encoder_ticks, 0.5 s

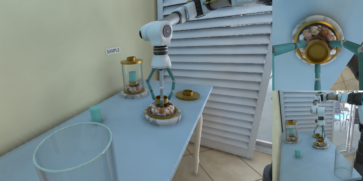R joints 98 68 -116 119 -97 72 77, 381 -271 89, 0 0 -100, -90 43 0, 66, tips 0 -39 199, 34 19 200, -34 20 200. Torso joints 400. Base. Camera 340 391 370, 22 -92 -33, -98 -21 -7
3165,2826,728,3400,940,2867,2921,66,0,-39,199,34,19,200,-34,20,200,400,0,0,2048

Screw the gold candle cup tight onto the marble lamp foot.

3186,2819,703,3400,943,2859,2108,66,0,-39,199,34,19,200,-34,20,200,400,0,0,2048
